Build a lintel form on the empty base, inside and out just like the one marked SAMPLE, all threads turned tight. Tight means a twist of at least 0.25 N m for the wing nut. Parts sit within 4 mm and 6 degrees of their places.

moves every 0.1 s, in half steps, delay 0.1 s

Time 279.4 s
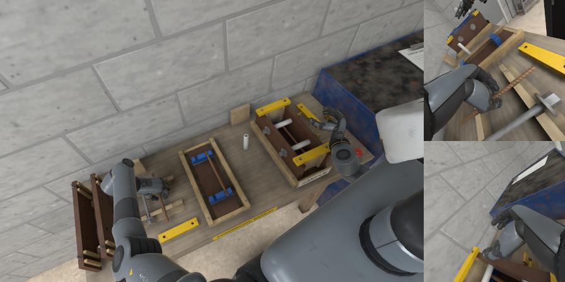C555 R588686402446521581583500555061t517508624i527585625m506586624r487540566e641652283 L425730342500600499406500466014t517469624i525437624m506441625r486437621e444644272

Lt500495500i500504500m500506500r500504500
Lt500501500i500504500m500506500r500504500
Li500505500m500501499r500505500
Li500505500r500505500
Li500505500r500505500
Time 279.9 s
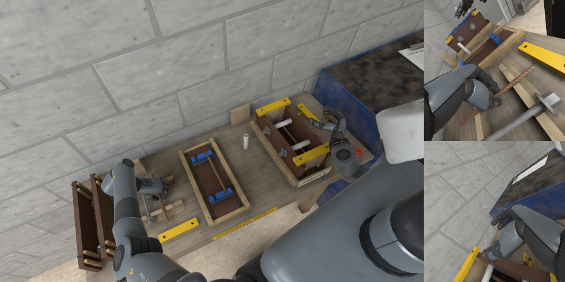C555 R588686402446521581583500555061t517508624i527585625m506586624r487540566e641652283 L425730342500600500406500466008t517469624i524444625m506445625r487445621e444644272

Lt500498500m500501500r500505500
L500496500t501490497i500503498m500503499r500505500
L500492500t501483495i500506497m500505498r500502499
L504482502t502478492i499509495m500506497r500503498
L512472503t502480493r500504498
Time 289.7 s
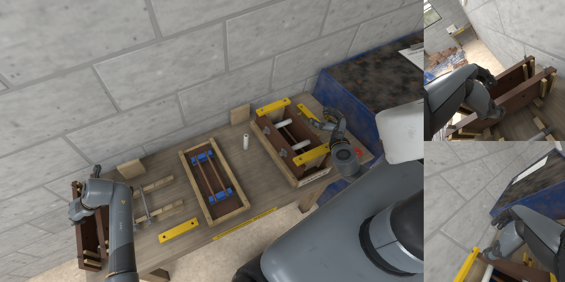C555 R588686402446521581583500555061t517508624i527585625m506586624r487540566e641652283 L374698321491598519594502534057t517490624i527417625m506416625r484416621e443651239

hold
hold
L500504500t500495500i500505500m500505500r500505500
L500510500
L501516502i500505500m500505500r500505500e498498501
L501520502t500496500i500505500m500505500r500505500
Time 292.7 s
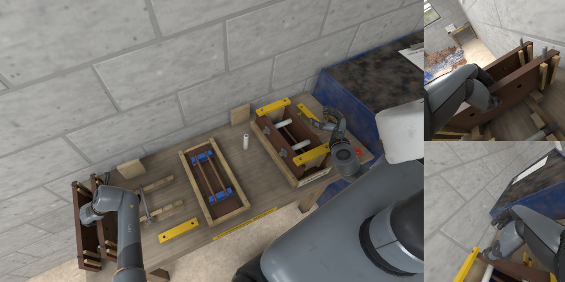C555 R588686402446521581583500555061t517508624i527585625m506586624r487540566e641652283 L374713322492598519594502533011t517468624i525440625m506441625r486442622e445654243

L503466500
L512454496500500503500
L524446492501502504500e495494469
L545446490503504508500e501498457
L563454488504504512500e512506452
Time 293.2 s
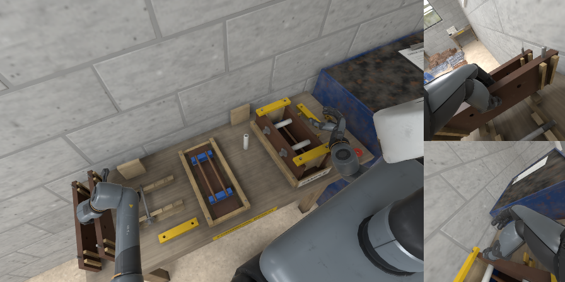C555 R588686402446521581583500555061t517508624i527585625m506586624r487540566e641652283 L379702321488597520595505532011t517468624i525440625m506441625r486442622e445653236

L584462493503506515500e520512453
L598468498505506516500e525514459
L605474507505506514500e527516475
L605480517503504510500e525520494
L605486527502504506500e524522512
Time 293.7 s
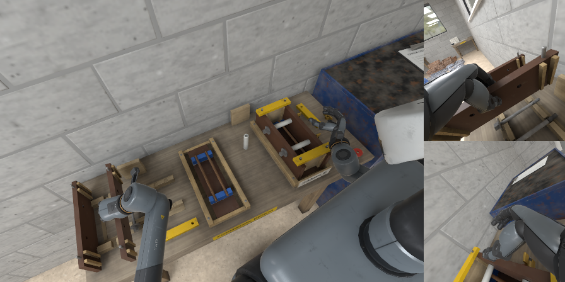C555 R588686402446521581583500555061t517508624i527585625m506586624r487540566e641652283 L404694322477594525595516528011t517468624i525440625m506441625r486442622e451657227

L602490534502502503500e525524527
L600490541e527526540
L599494547e528526551
L594498550499500498500e529522560
L592500554498500497500e533520565
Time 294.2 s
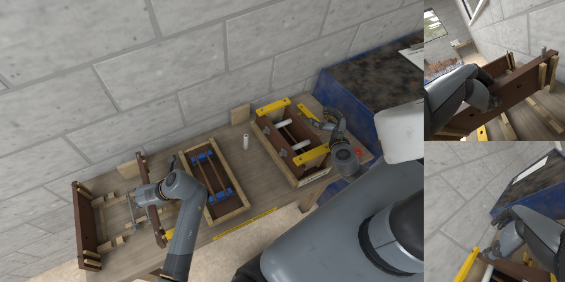C555 R588686402446521581583500555061t517508624i527585625m506586624r487540566e641652283 L433693334476594526595517528011t517468624i525440625m506441625r486442622e459664238

L590500558498498494500e536518573
L587504560498496491500e538514576
L583506563497496490500e542508578
L579508564495496486500e545502578
L567508555495496484500e544498570
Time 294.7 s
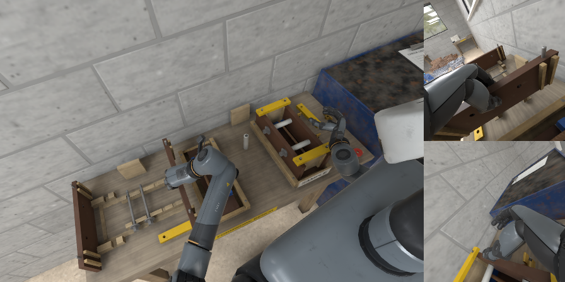C555 R588686402446521581583500555061t517508624i527585625m506586624r487540566e641652283 L454695350483596522595510531011t517468624i525440625m506441625r486442622e470667260

L553506545497494485500e537494557
L534504530496496488500
L517500517498498491500
L506500505
L503496500500500497500
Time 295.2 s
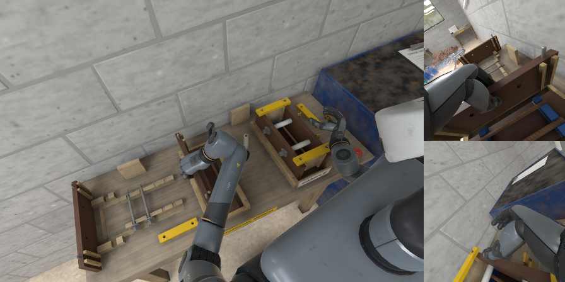C555 R588686402446521581583500555061t517508624i527585625m506586624r487540566e641652283 L463697357491598519594502534011t517468624i525440625m506441625r486442622e477666269

L503496500
hold
Lt507459478r501509496
L499496498
hold
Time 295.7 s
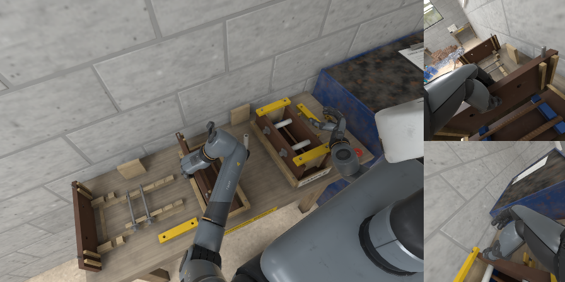C555 R588686402446521581583500555061t517508624i527585625m506586624r487540566e641652283 L463697358492598519594501533011t518468624i525440625m506441625r487443621e477666269

hold
hold
L502498499
L500500497501502502500
L500504497501504504500
L499506498501504504500
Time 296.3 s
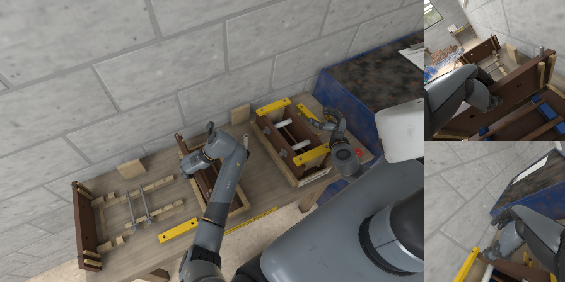C555 R588686402446521581583500555061t517508624i527585625m506586624r487540566e641652283 L463698357491598520595502533011t518468624i525440625m506441625r487444621e476666268

L500506500502504503500
L500506500
L500506500
L500508500
L503508500
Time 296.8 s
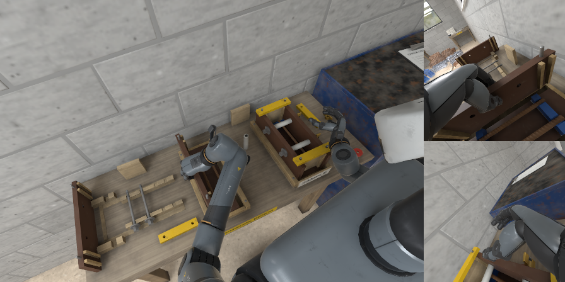C555 R588686402446521581583500555061t517508624i527585625m506586624r487540566e641652283 L463701358490597521595504530011t518468624i525440625m506441625r487444621e476666267

L504506499501500502500
L506506498503500500500
L506506498503500500500
L505506496
L502508496501500502500t505459479r500507497
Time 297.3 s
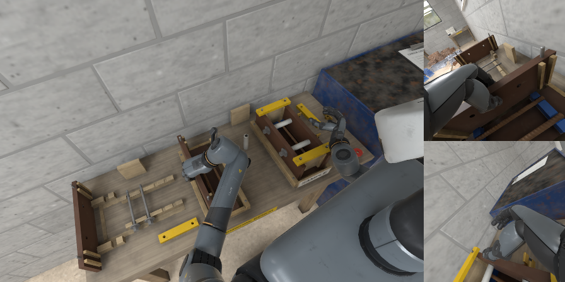C555 R588686402446521581583500555061t517508624i527585625m506586624r487540566e641652283 L464704358489597522595504530011t518468624i525440625m506441625r487443621e477667267

L499508498
L499506498
L499506498502500499500
L500508497
L499506496
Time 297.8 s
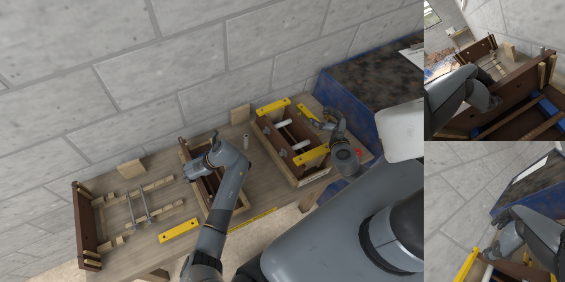C555 R588686402446521581583500555061t517508624i527585625m506586624r487540566e641652283 L464707357489597523595504530011t518468624i525440625m506441625r487443621e477667266

L502506496
L502506493
L504508492
L504510495
L501514494497500500500
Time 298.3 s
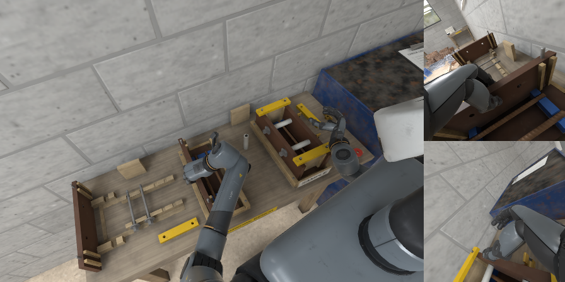C555 R588686402446521581583500555061t517508624i527585625m506586624r487540566e641652283 L464708357488596524595504530011t518468624i525440625m506441625r487443621e478667265

L500496497500500500500
hold
hold
hold
hold
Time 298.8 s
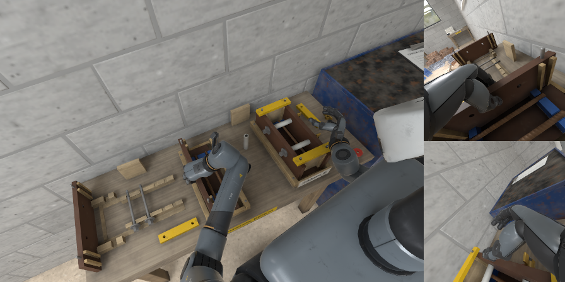C555 R588686402446521581583500555061t517508624i527585625m506586624r487540566e641652283 L464708357489596524595504530011t518468624i525440625m506441625r487443621e478668265

hold
L500494500
L500492500
L500486500
L502482499t504459479
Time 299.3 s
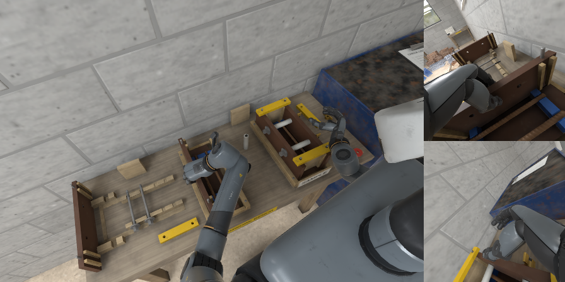C555 R588686402446521581583500555061t517508624i527585625m506586624r487540566e641652283 L464707357489596524595504530011t518468624i525440625m506441625r487443621e478668265

L502476499500500500500
L500472500497500500500
L498470501
L501470502499500498500
L501472502499500498500
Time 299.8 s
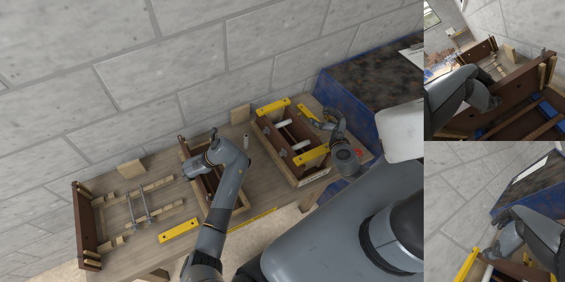C555 R588686402446521581583500555061t517508624i527585625m506586624r487540566e641652283 L464700357489597522595504530011t517468624i525440625m506441625r487443621e477667266

L500476500497500500500
L500482500
L502490499
L502494499499500498500
L502494499
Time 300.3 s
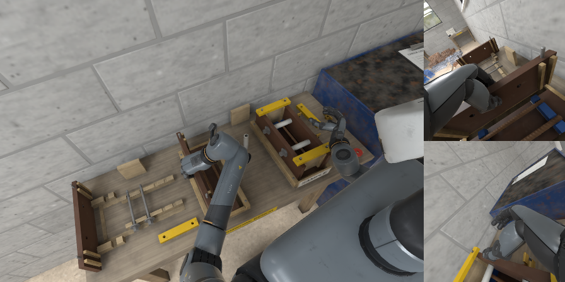C555 R588686402446521581583500555061t517508624i527585625m506586624r487540566e641652283 L464697357490597521595503530011t517468624i525440625m506441625r487443621e477666268

hold
hold
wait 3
L499498498
L496502498
L496504498503500500500
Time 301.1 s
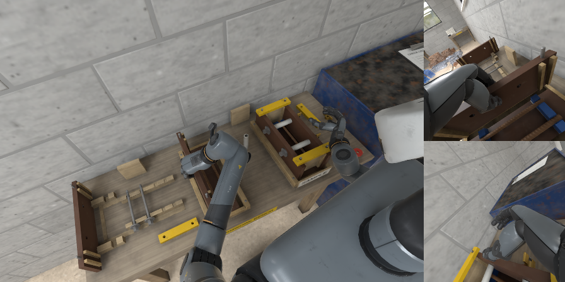C555 R588686402446521581583500555061t517508624i527585625m506586624r487540566e641652283 L463698357490597521595503530011t517468624i525440625m506441625r487443621e477666268

L496506498
L499506498
L499508498
L500508500
L501508502
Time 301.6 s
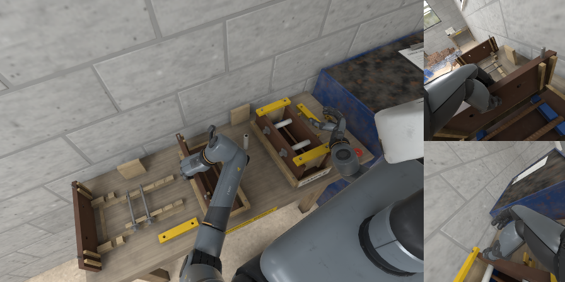C555 R588686402446521581583500555061t517508624i527585625m506586624r487540566e641652283 L463700357490597522595503530011t517468624i525440625m506441625r487443621e477667267

L501506502
L503506500503500500500
L506506498e495500496
L506506498501500502500
L503504498504500502500
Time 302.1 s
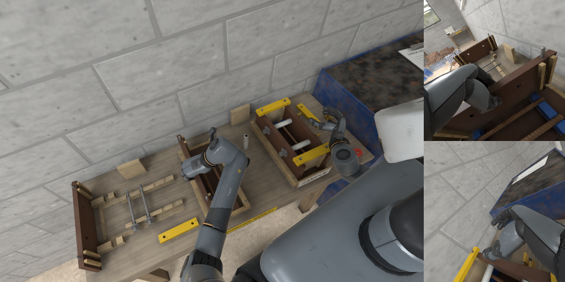C555 R588686402446521581583500555061t517508624i527585625m506586624r487540566e641652283 L463703358489597523595503530011t517468624i525440625m506441625r487443621e477667266

L503506498
L500508497
L498508497
L498508497
L500508497
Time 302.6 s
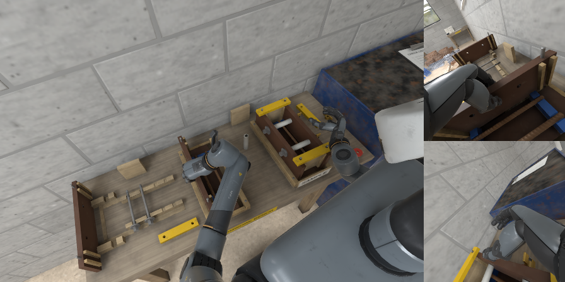C555 R588686402446521581583500555061t517508624i527585625m506586624r487540566e641652283 L463706357489596525595503530011t517468624i525440625m506441625r487443621e477667265

L500506497
L502506496
L502504493
L502504493
L500506497
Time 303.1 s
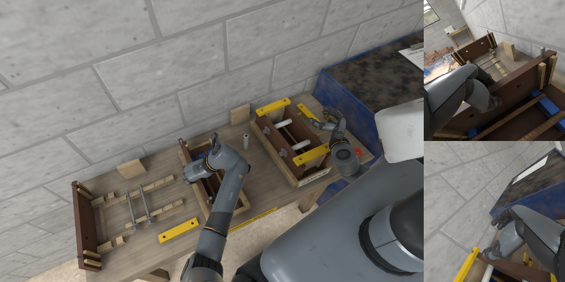C555 R588686402446521581583500555061t517508624i527585625m506586624r487540566e641652283 L464709357489596525595503530011t517468624i525440625m506441625r487443621e478668264

L500508500497500500500
L501508502
L500506503497500500500
L500504503
L498502501499500498500
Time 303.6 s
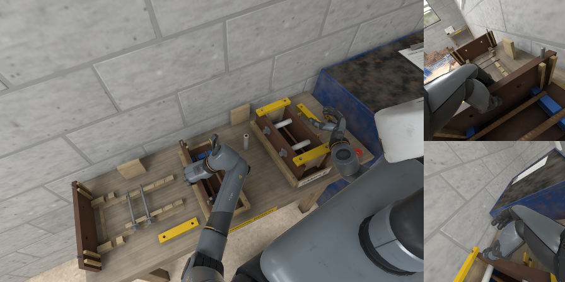C555 R588686402446521581583500555061t517508624i527585625m506586624r487540566e641652283 L463712357489597523595504530011t517468624i525440625m506441625r487443621e478668265

L500500500
hold
hold
L500504500t502476492i499515495m500507497r500504498
L500506500t500498500i500501500m500501500r500501500
Lt500501500i500499500m500499500r500499500
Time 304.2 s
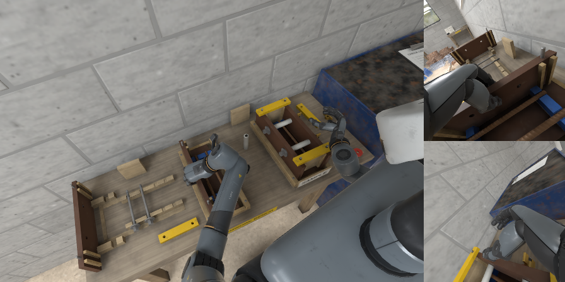C555 R588686402446521581583500555061t517508624i527585625m506586624r487540566e641652283 L463712357490597523595503530013t517470624i525439625m506441625r487443621e478667266

Lt500501500i500498500m500498500r500498500
Lt500501499i500498499m500498499r500497500
Lt500501500i500498500m500497500r500497500
L502492499t500506499i501493500m500493500r499491500
L500482497t500510499i501488500m500488500r499490500
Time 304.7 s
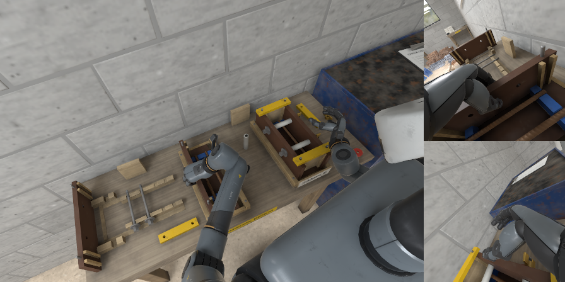C555 R588686402446521581583500555061t517508624i527585625m506586624r487540566e641652283 L464712357490597522595503530021t517473624i525435625m506436625r486438621e478668266

L499470496t500514500i501485500m500484500r499486500
L498460494t500514500i501485500m500484500r499484500
L490450490502504496500r499487500
L477444485501508492500r499491500e472498479
L453448477502512489500i500499500r500496500e459496468
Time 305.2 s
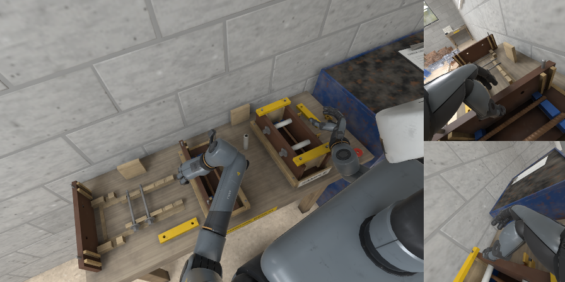C555 R588686402446521581583500555061t517508624i527585625m506586624r487540566e641652283 L461700355494597523596500527056t517489623i527417625m506417625r484418621e475668263

L433456473503512488500e458496459
L416468467502510489500e457494455
L407480464500510490500e457492455
L402488465500508493500e459490458
L401492463498504497500e463486463
